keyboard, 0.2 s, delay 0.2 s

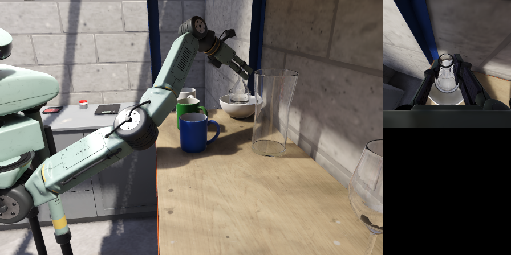R 182 180 998, 73 59 36, 42 2 -91, 28. Camera 352, 0 37 93, 100 1 0

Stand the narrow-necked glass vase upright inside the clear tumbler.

> z15
